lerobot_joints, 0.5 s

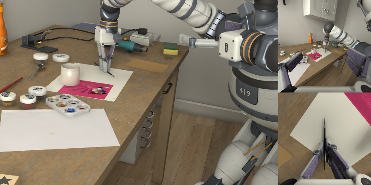R joints 144 -5 -70 112 68 -66 -9, 313 -470 18, 0 0 -100, 100 4 0, 5. L joints 147 75 73 127 0 -39 109, 337 76 281, 2 -100 -7, -99 -3 10, 120. Torso joints 348. Camera 919 773 478, -48 -79 -37, -87 49 10
{"right_j1.pos": 144.4, "right_j2.pos": -5.1, "right_j3.pos": -70.1, "right_j4.pos": 111.5, "right_j5.pos": 68.4, "right_j6.pos": -65.6, "right_j7.pos": -8.9, "right_grip.pos": 4, "left_j1.pos": 147.3, "left_j2.pos": 75.3, "left_j3.pos": 72.6, "left_j4.pos": 126.6, "left_j5.pos": 0.4, "left_j6.pos": -39.2, "left_j7.pos": 109.4, "left_grip.pos": 100, "t1.pos": 348.1}

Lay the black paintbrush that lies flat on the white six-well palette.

{"right_j1.pos": 152.4, "right_j2.pos": -13.2, "right_j3.pos": -68.2, "right_j4.pos": 109.8, "right_j5.pos": 66.1, "right_j6.pos": -64.2, "right_j7.pos": 1.0, "right_grip.pos": 0, "left_j1.pos": 147.3, "left_j2.pos": 75.3, "left_j3.pos": 72.6, "left_j4.pos": 126.6, "left_j5.pos": 0.4, "left_j6.pos": -39.2, "left_j7.pos": 109.5, "left_grip.pos": 100, "t1.pos": 348.2}
